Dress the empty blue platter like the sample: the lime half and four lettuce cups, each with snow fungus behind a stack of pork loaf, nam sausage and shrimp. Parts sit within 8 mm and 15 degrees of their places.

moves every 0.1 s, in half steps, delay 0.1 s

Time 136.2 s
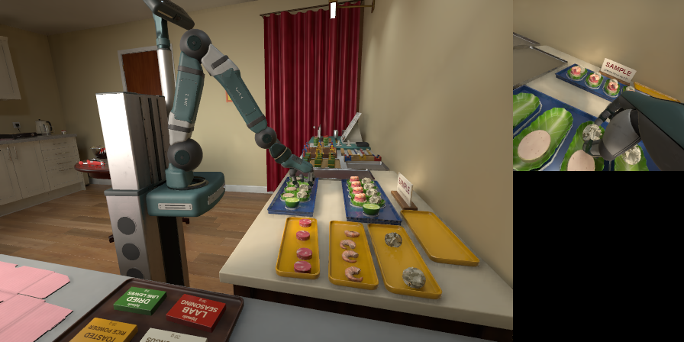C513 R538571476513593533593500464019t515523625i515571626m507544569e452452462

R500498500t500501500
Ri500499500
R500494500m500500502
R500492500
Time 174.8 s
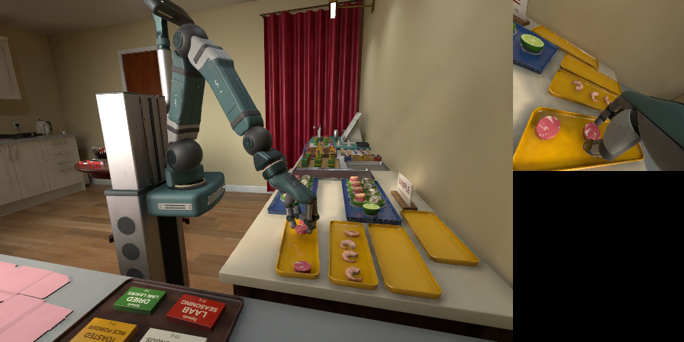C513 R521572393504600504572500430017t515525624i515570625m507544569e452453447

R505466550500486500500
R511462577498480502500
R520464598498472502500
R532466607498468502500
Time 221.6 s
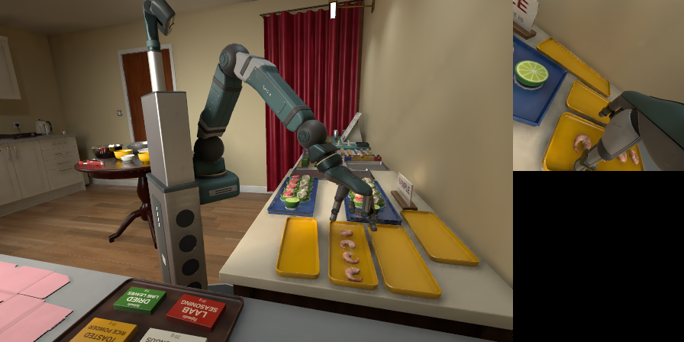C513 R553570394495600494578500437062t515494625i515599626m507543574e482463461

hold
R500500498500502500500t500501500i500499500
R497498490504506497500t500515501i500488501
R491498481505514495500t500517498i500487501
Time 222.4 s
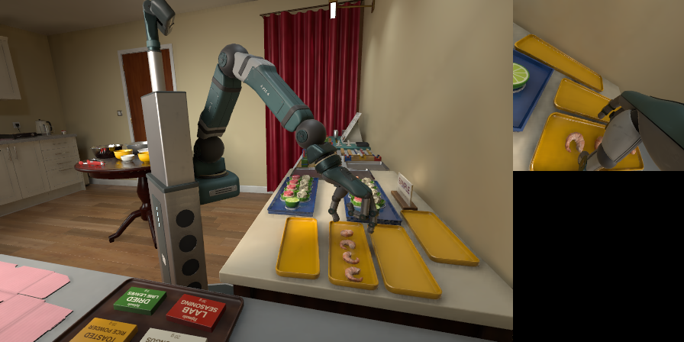C513 R551570389499600499569500427043t515508619i515588623m507543574e481464459

R479498455508530487500t500506492i500498492
R477500453508532487500t500500499i500502500
R477504453508532485500t500504499i500498500m500500499
R477506453508532485500t500502499m500500501
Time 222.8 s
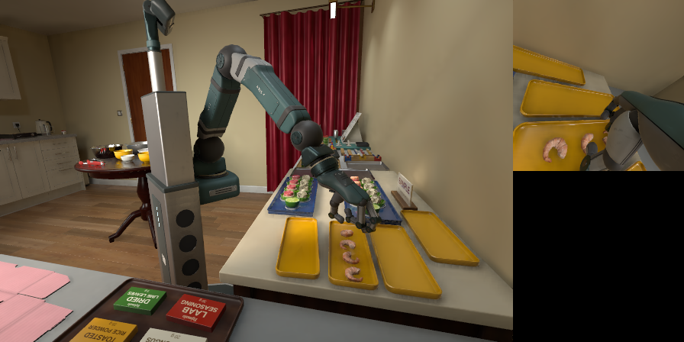C513 R548569380509599506551500414030t516516607i516579609m507543574e480466455

R478508457506528485500t500505499i501494498m500500499
R478512459504526485500t501511497i502490496m500500497
R483520468503520490500t500500499i500500499m500501500
R489526477503514492500t500497500
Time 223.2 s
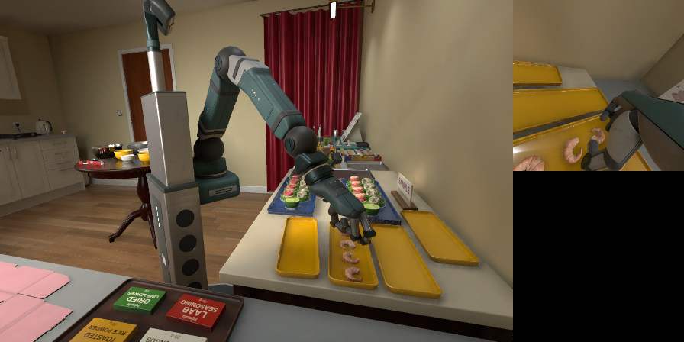C513 R544571370522597507530500405019t516523606i517571606m507543572e480468450

R494520489
hold
hold
R498500500
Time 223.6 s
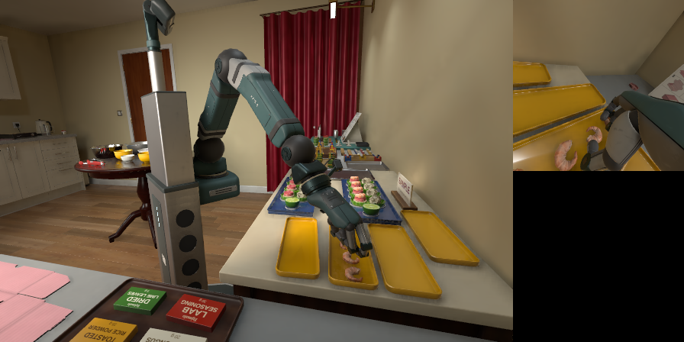C513 R543575368525597507526500403026t516518607i516575607m507544574e480470449

R498502498500500500500
R497516496
R495528495
R495534497
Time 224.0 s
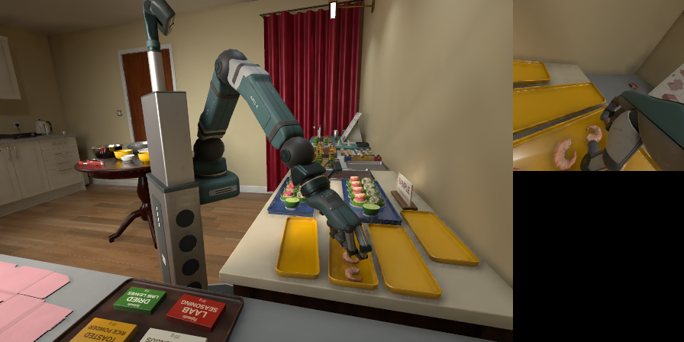C513 R542577368525597507526500403027t516518607i516575607m507544574e480470448

R498526498
R500516500500500500500
R500506500
hold
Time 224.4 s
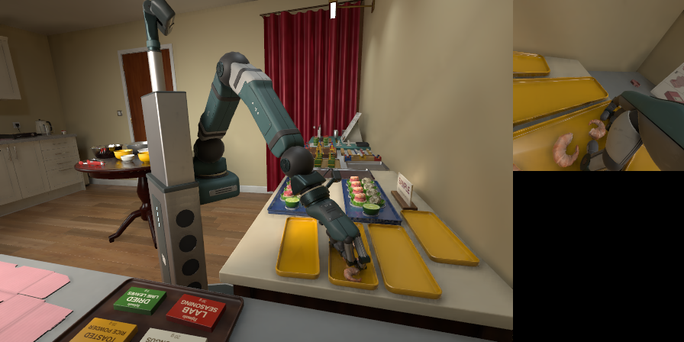C513 R542581367525597507526500403027t516518607i516575607m507544574e482472446

hold
Rt500505500i500496501
hold
Ri500495500
Ri501495500
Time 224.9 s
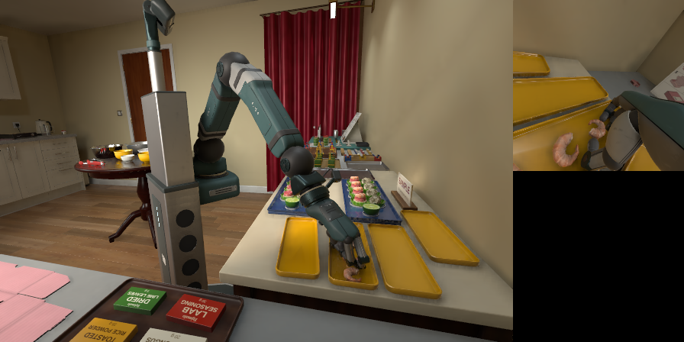C513 R542581367525597507526500403021t517522606i517572608m507544574e482473446

Ri501495500
Rt500498500i501495500
Rt500499500i500499500
Rt500502499i500498499m500500498
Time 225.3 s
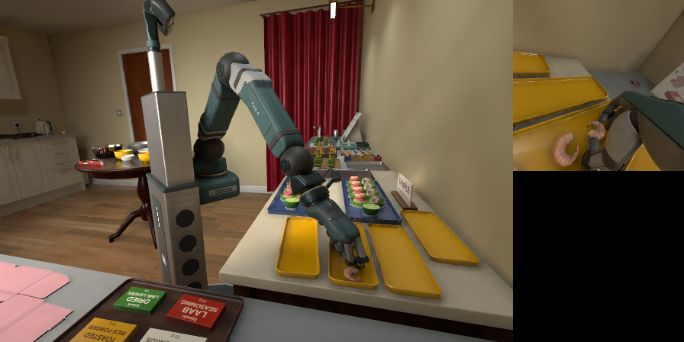C513 R542581367525597507526500403019t517521606i518567608m507544574e482473446

Rt500504500m500500497
Rt500505500i500497499
Rm500500497
Rt500504499i501496499m500500497
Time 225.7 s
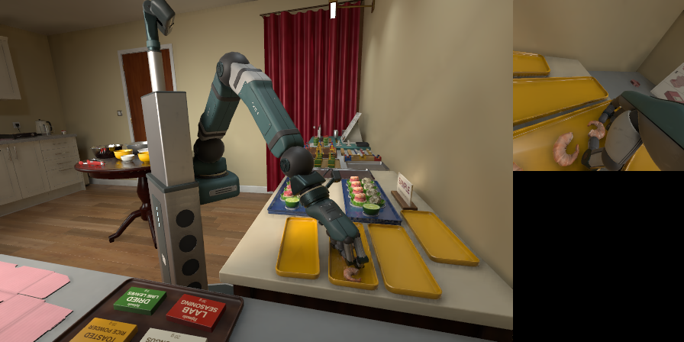C513 R542581367525597507526500403017t517523606i517568607m507544571e482472446

Rm500500497
Rm500500497
hold
R500494502m500500497
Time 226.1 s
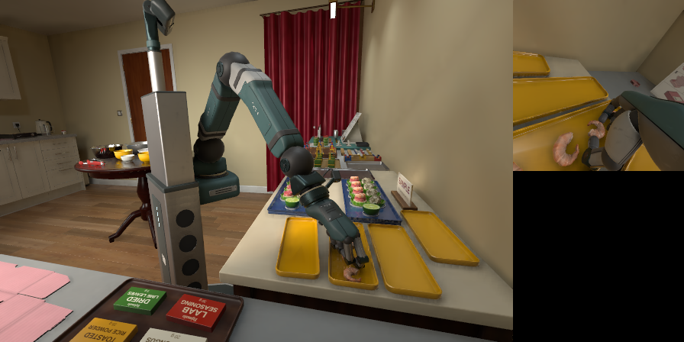C513 R542581367525597507526500403017t518524606i518568607m507544567e482472446

R500478502
R497466519t499502499i500496499m500500497
R489462546500498500500t499500500i500497499m500500499
R483466575500494500500m500500502
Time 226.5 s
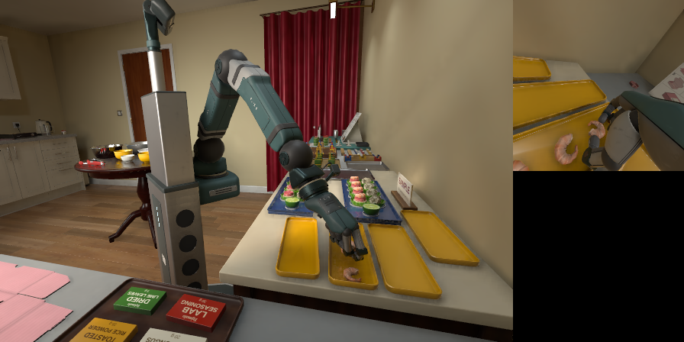C513 R541576370525597507526500403016t517525606i517568608m507544564e480470448

R479474594500492500500
R478482600500492500500m500500503
R478490598502492500500t500501499
R482496585502492500500t500503499i501496499
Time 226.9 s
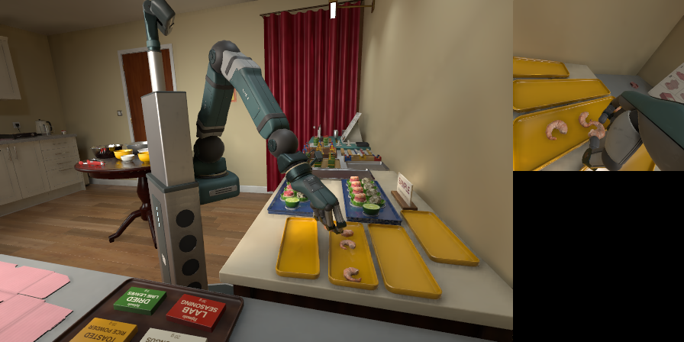C513 R537571388525597507531499405017t517524607i517568608m507544567e474461460

R488500568502494502500i501495498m500500499
R492502546502496502500m500500498
R497500523t500502499i500496498
R501500508500498500500i500496499m499500500
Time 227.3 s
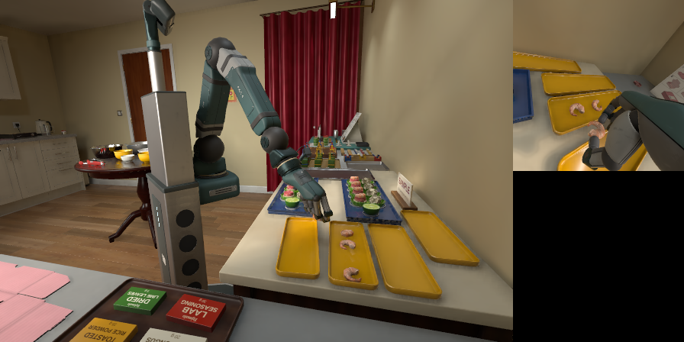C513 R534571400524597509534500406016t517525606i517568608m507544566e470457468

Rt500501500m500500501
Rm500500502
B497500496
B488500487
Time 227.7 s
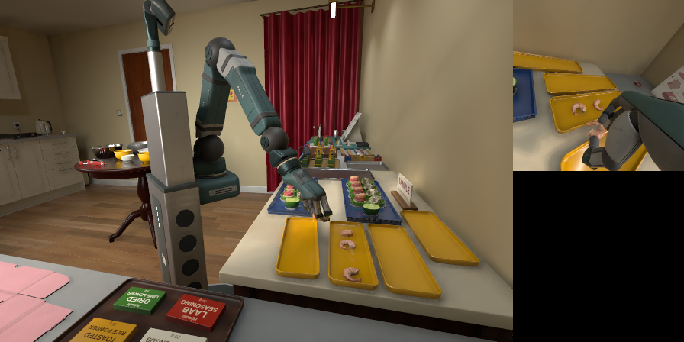C513 R534571401524597509535500406016t517525607i517567608m506544567e470457468

B475501476
R495500497 B461501468
B450501462
R498498498 B441501452
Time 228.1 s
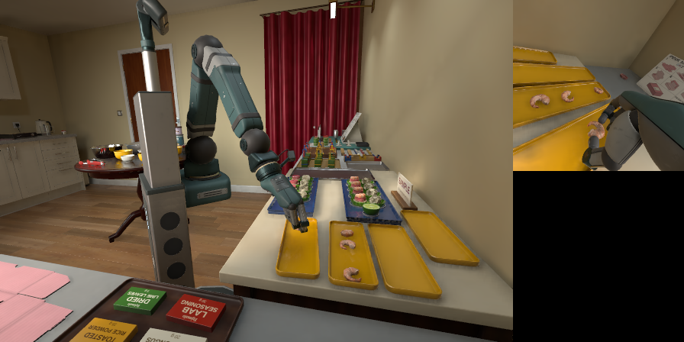C513 R515572386525597506525500403016t517525607i517567608m506544568e461457461

B436502444
B433502438
B434502437
R500500500 B437502439
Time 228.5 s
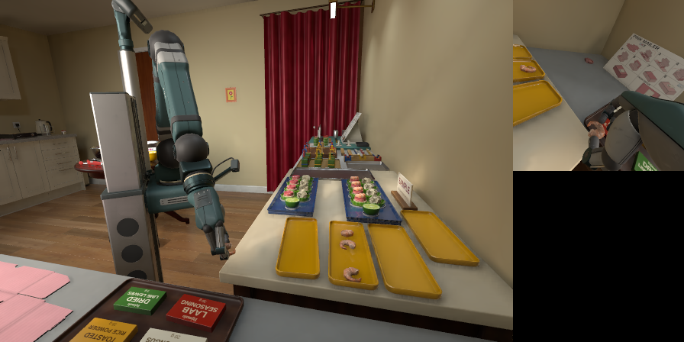C513 R473571362525597502508500400016t517525607i517567608m506544568e434457446

B444501443
B452501451
R502500502500500500500 B464500463
B477499475
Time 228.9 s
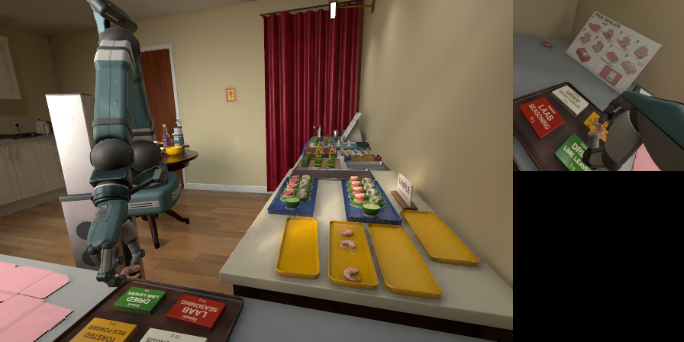C513 R431571346526597498491500400016t517525607i517567609m506544568e402457434

B491499488
R504500501 B505499488
B520498479
R500500500 B533498464
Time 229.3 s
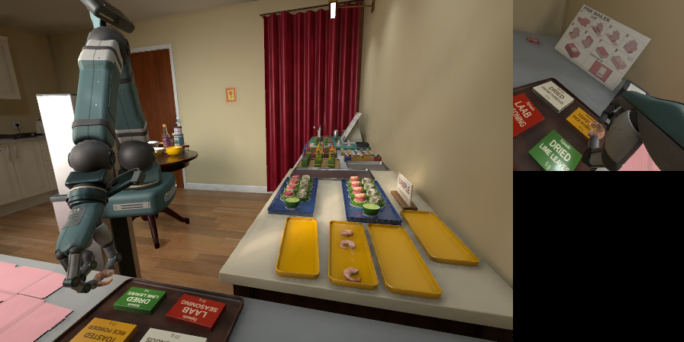C513 R427571345526597497489500401016t517525607i517567609m506544568e400457434

B545497454
B555496446
B562495439
B566495437
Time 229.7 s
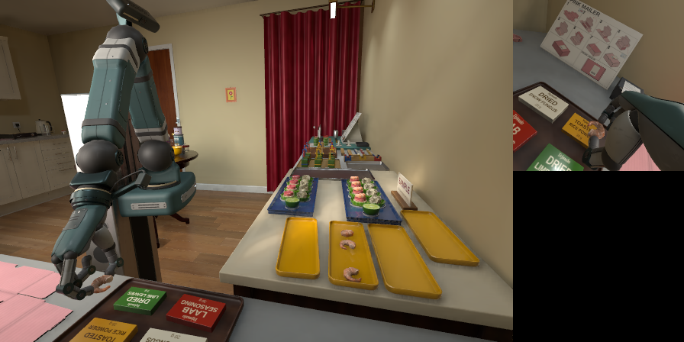C513 R429571339525597493473500404016t517525607i517567609m506544568e418457431

R498500498 B566495439
B563496441
B557496446
B548497454
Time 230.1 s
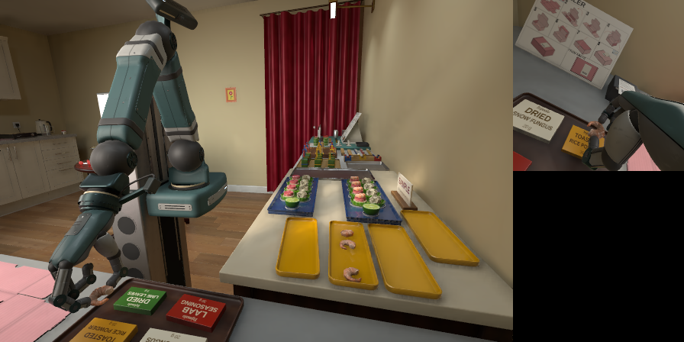C513 R433571334523597489458500409016t517525607i517567609m506544568e433457427

R498500500 B538498465
R500500500 B524499479
B511499492
R500500502
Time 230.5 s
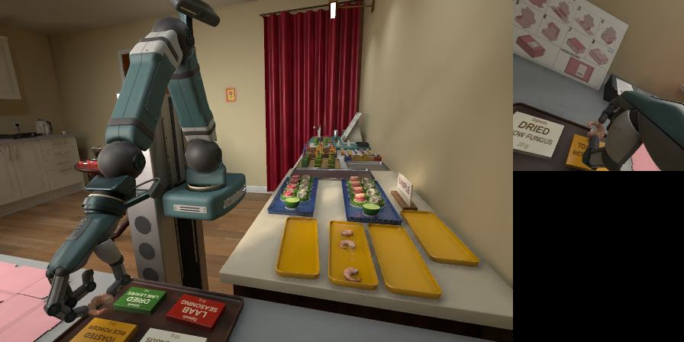C513 R435571330522597487450500413016t517525607i517567609m506544568e445457422

hold
hold
hold
hold
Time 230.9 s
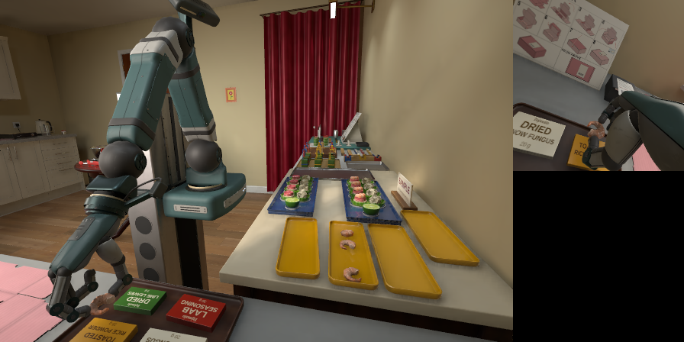C513 R435571330522597487450500413016t517525607i517567609m506544568e446457422

hold
hold
hold
R523498507500494500500 B500500500
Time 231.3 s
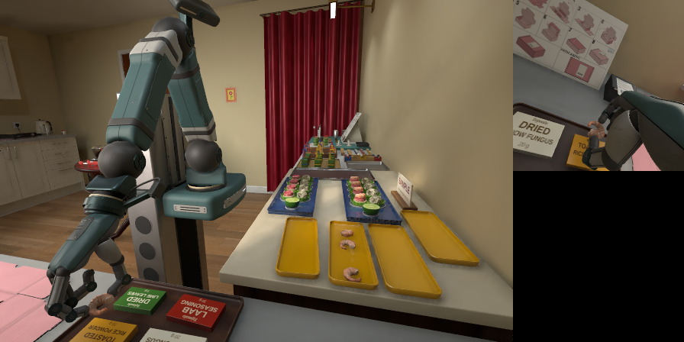C513 R435571330522597487450500413016t517525607i517567609m506544568e446457422

R548496513500488502500
R576494523502480502500
R593492531503474504500
R604490537503470504500
